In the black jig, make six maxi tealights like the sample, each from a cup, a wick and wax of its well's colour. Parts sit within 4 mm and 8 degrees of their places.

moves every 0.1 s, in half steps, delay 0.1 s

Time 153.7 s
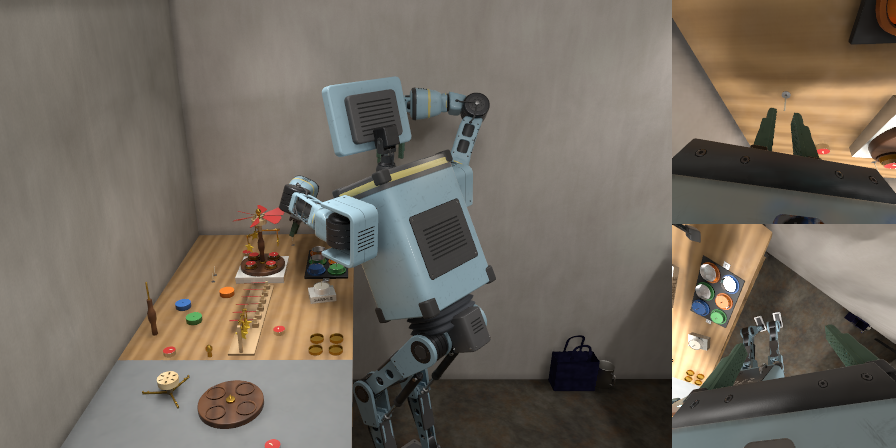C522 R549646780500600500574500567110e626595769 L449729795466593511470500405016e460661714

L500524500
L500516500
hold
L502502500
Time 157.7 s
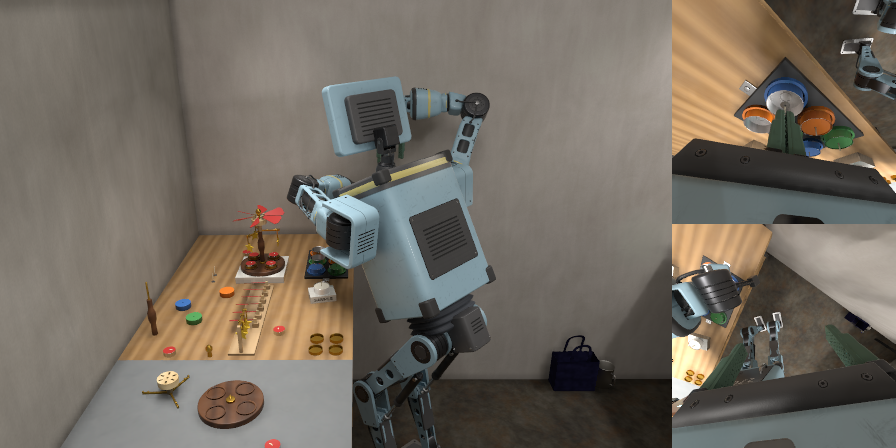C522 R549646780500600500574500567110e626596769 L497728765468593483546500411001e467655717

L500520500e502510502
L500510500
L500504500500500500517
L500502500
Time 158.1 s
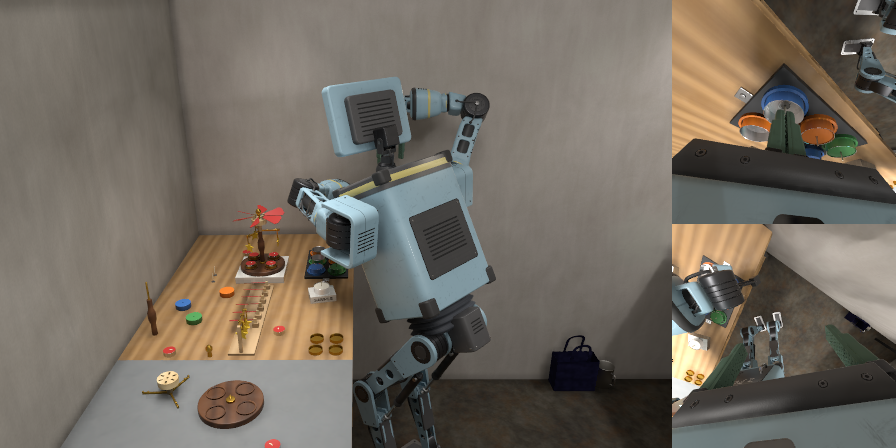C522 R549646780500600500574500567110e626596769 L497730765468593483546500411001e467656718

hold
hold
hold
hold
hold
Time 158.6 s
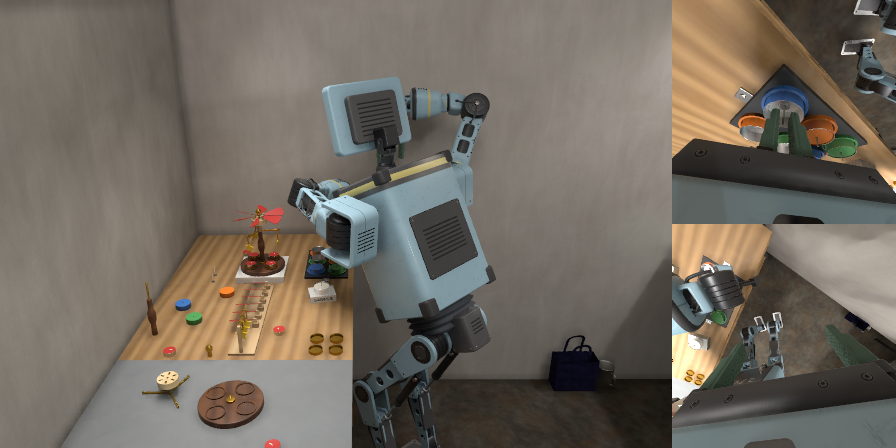C522 R549646780500600500574500567110e626596769 L497731765468593483546500411018e467656718

hold
L500486500
L499470496
L490458477500498498500
L478454451500496498516
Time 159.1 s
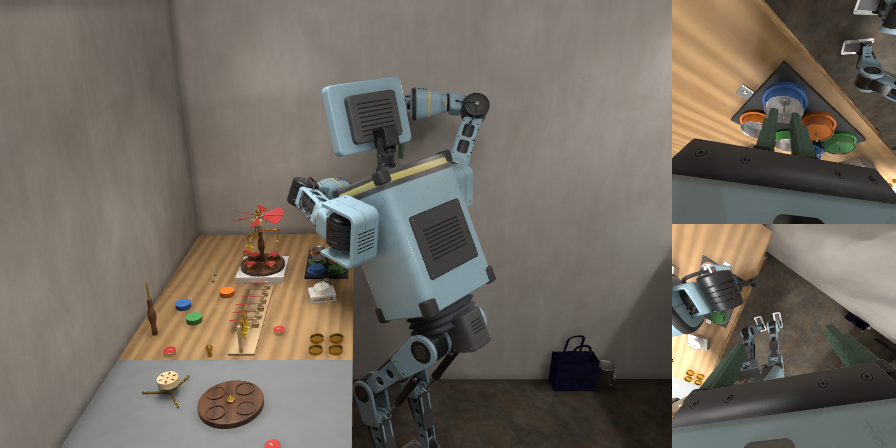C522 R549646780500600500574500567110e626596769 L497726764468593484546500411018e464653716

L466466426503490495500e426466455
L460484409505484493500e416470442
L456496401504480489500
L456498401506476487500
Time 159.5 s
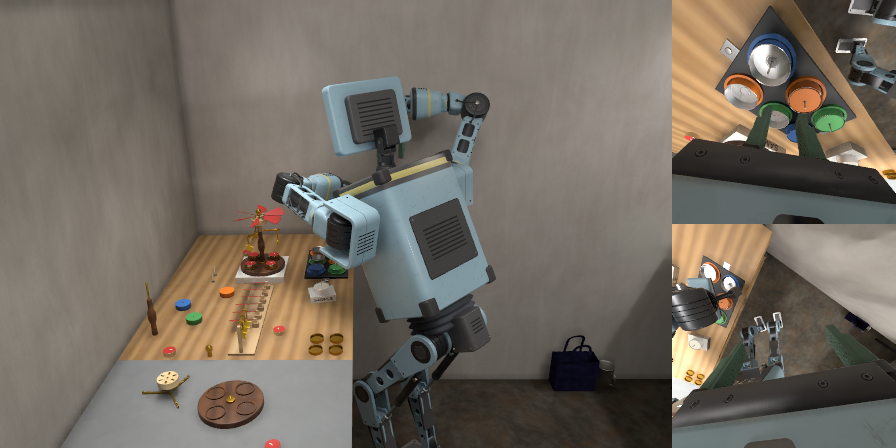C522 R549646780500600500574500567110e626595769 L489720747473595484554501416034e446647704

L453496402508472489500
L451494404508472489500e417492397
L451492406508472487500e424492386
L450490409508472489500e430496375
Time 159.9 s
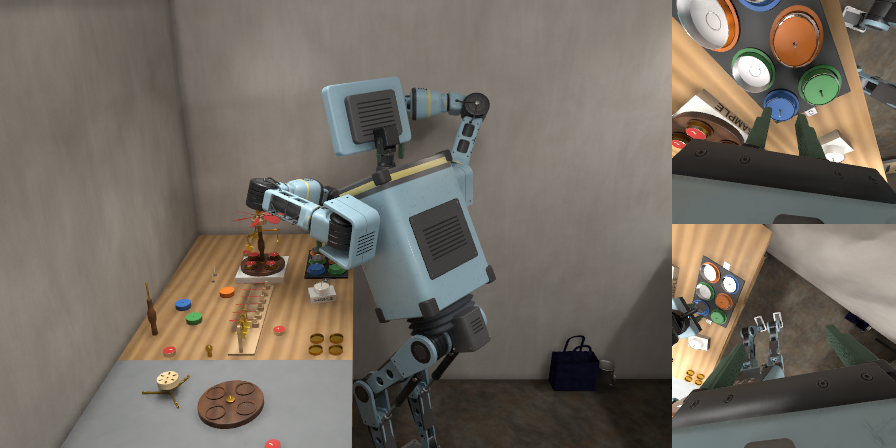C522 R549646780500600500574500567110e626595769 L479719726485598487569501428034e429645681

L446490409511472490500e441500365
L442488412511472490500e455502353
L437488417511472490500
L430488426513472492500
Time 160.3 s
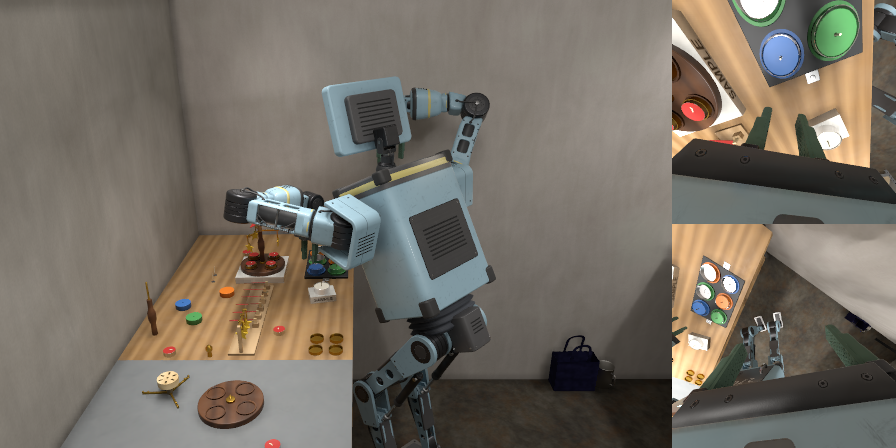C522 R549646780500600500574500567110e626595769 L467716706495600493583500444034e418646649

L419492436513472492500
L411494447513472494500
L401496463513472494500
L397498475514472496500
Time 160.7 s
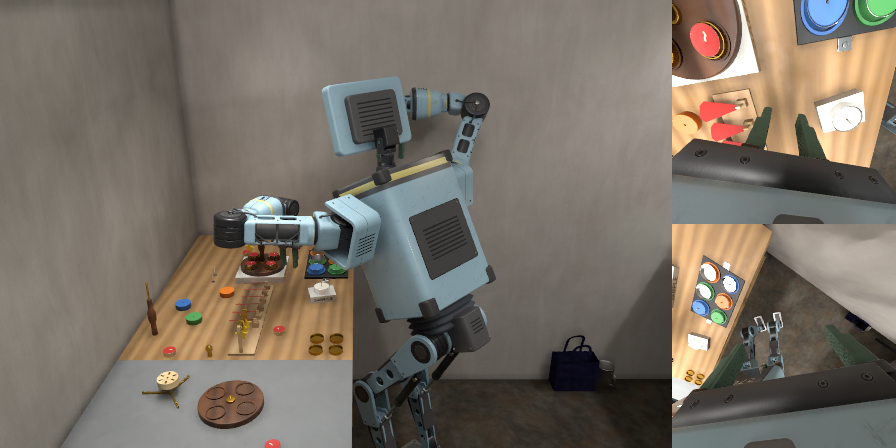C522 R549646780500600500574500567110e626595769 L448715693501600504593500463034e421652616

L394500492514472496500
L393502504514472498500
L391504517514472498500e504502487
L393506529514472500500e497496507
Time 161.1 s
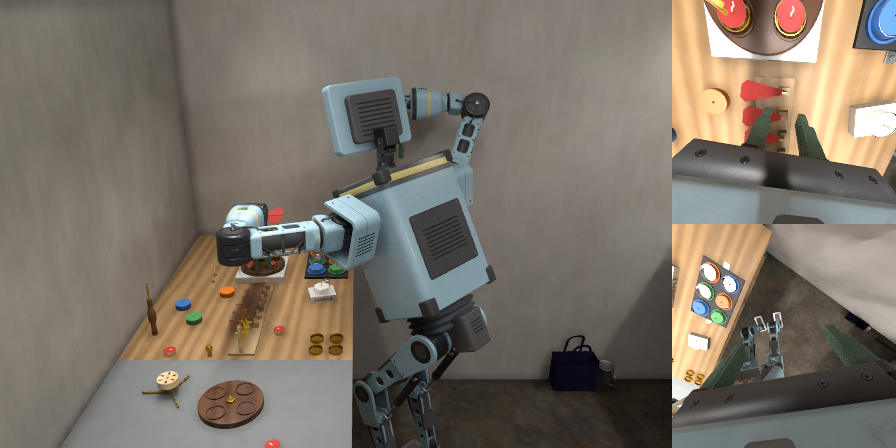C522 R549646780500600500574500567110e626595769 L425715692503599515599500484034e425655607

L397508540516472500500e491496522
L400510550516472502500
L404512559514474502500
L409514565514474502500
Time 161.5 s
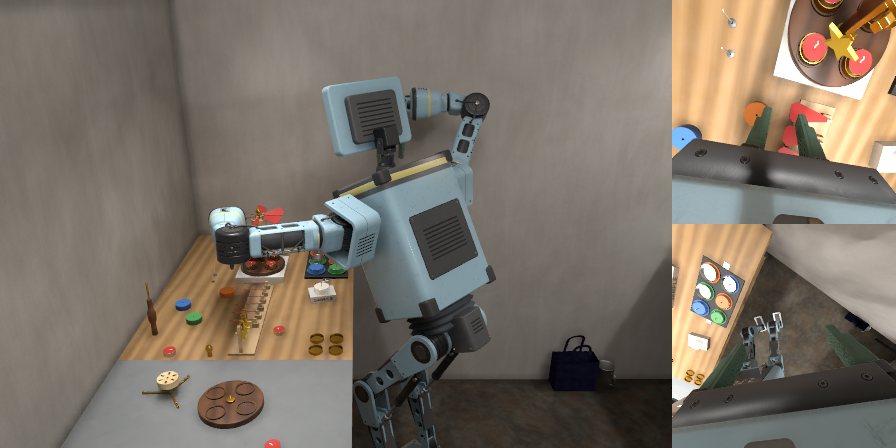C522 R549646780500600500574500567110e626595769 L402716701499596527600500505034e422655614

L413516568512478502500
L421518567510482502500e483502571
L436522558507488503500
L454524543505494503500
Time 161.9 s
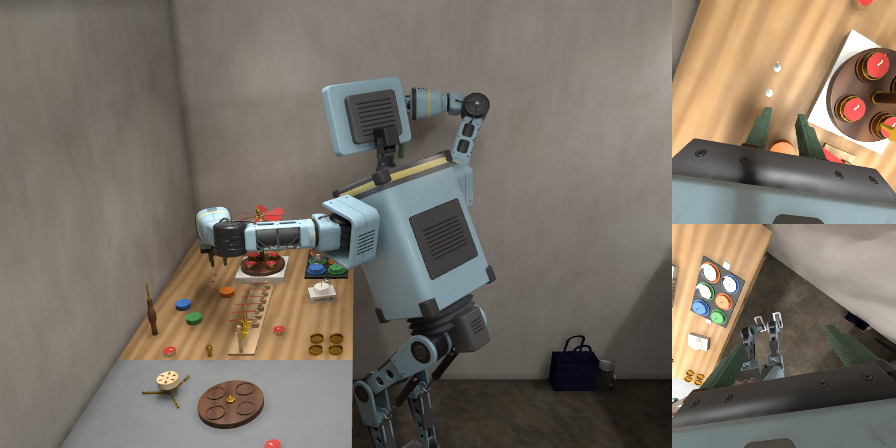C522 R549646780500600500574500567110e626595769 L384720714494594534598499520034e418656628

L474524526
L492522511
L499514504
L500508502
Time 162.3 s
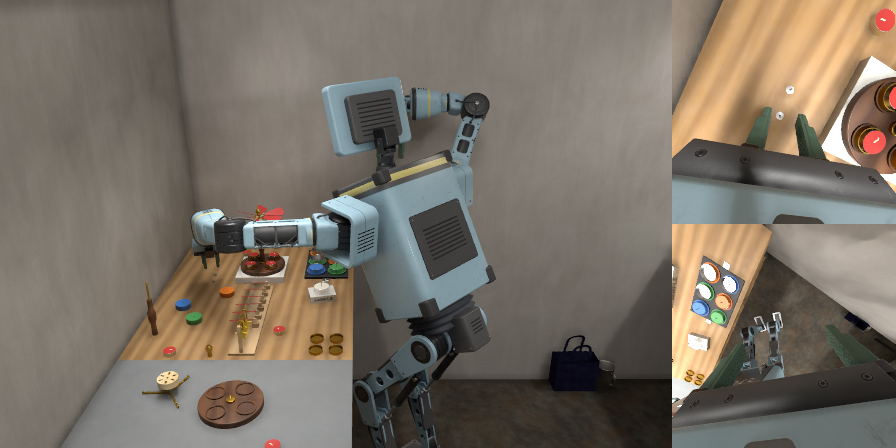C522 R549646780500600500574500567110e626595769 L379725719492593535598500522034e418658633

hold
hold
hold
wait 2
L501508496500500500482
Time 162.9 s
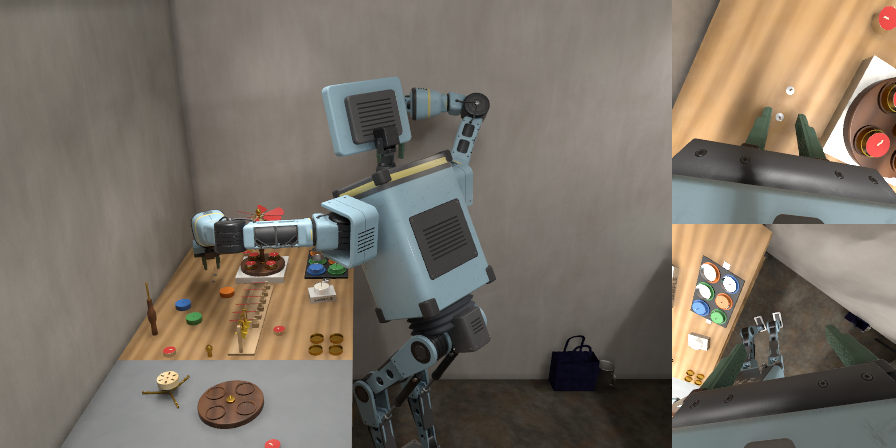C522 R549646780500600500574500567110e626595769 L379726719492593535598500522034e417658633

L501518492
L499526492
L499528496
L500522498
